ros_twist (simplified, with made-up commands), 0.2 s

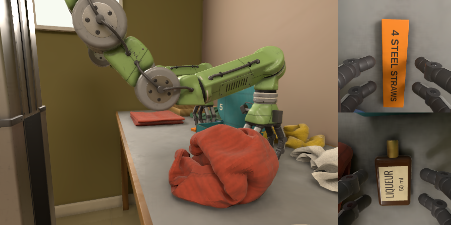R 558 -226 34, -1 0 -100, 100 6 -1, 63, tips 19 -40 147, 18 39 146, -18 40 147, -18 -40 146. L 607 218 31, 0 0 -100, -23 97 0, 48, tips 18 32 147, 18 -32 147, -18 -32 147, -18 32 147. Base. Camera 148 -660 241, 30 94 -16, 95 -30 0

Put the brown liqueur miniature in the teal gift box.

right_twist: {linear: {x: -0.002, y: -0.001, z: -0.070}, angular: {x: 0.00, y: 0.00, z: 0.00}}
right_gripper: {position: 0.063}
right_thumb: {thumb_x: 0.000, thumb_y: 0.000, thumb_z: 0.000}
right_index: {index_x: 0.000, index_y: 0.000, index_z: 0.000}
right_middle: {middle_x: 0.000, middle_y: 0.000, middle_z: 0.000}
right_ring: {ring_x: 0.000, ring_y: 0.000, ring_z: 0.000}
left_twist: {linear: {x: 0.000, y: 0.003, z: -0.057}, angular: {x: 0.00, y: 0.00, z: 0.00}}
left_gripper: {position: 0.048}
left_thumb: {thumb_x: 0.000, thumb_y: 0.000, thumb_z: 0.000}
left_index: {index_x: 0.000, index_y: 0.000, index_z: 0.000}
left_middle: {middle_x: 0.000, middle_y: 0.000, middle_z: 0.000}
left_ring: {ring_x: 0.000, ring_y: 0.000, ring_z: 0.000}
cmd_vel: {linear: {x: 0.000, y: 0.000}, angular: {z: 0.00}}
